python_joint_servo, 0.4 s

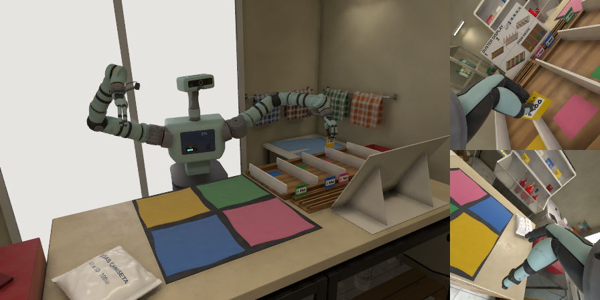R joints 107 85 -43 92 -138 135 164, 441 -331 348, 0 0 -100, 100 0 0, 81, tips 13 -10 103, 18 89 104, 3 90 105. L joints 72 132 -81 84 153 -61 -18, 320 669 137, 6 2 -100, -99 -9 -6, 0, tips 14 -32 104, 17 -45 105, 4 -43 106. Torso joints 265. Base. Camera 1677 -218 589, -93 21 -31, 24 97 -5
right.servo_j([1.861, 1.479, -0.759, 1.600, -2.411, 2.356, 2.855])
right.gripper.move(0.081)
right.move_thumb(0.013, -0.010, 0.103)
right.move_index(0.018, 0.089, 0.104)
right.move_middle(0.003, 0.090, 0.105)
left.servo_j([1.259, 2.303, -1.407, 1.461, 2.671, -1.063, -0.306])
left.gripper.move(0.000)
left.move_thumb(0.014, -0.032, 0.104)
left.move_index(0.017, -0.045, 0.105)
left.move_middle(0.004, -0.043, 0.106)
torso.move(0.265)
base.move(0.000, 0.000, 0.000)

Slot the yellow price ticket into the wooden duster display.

right.servo_j([1.862, 1.478, -0.760, 1.599, -2.413, 2.357, 2.854])
left.servo_j([1.593, 2.317, -1.645, 1.246, 2.677, -1.295, -0.399])
left.move_thumb(0.014, -0.037, 0.102)
left.move_index(0.018, -0.041, 0.104)
left.move_middle(0.003, -0.041, 0.105)
